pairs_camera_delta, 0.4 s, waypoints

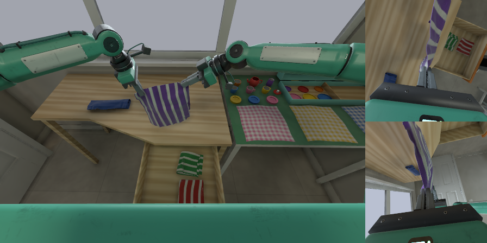R 8 -150 572, -83 31 47, -4 79 -61, 2. L -168 -120 591, 24 56 80, 16 79 -60, 2. Base. Head 0 52. Camera 1394, 0 -61 -79

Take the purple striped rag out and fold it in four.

R: position x=+3 y=+12 z=+4 rotation rx=-0.1 ry=-3.4 rz=+0.2 grip=-2 | L: position x=-1 y=-5 z=-11 rotation rx=-1.4 ry=-2.4 rz=+11.6 grip=-2
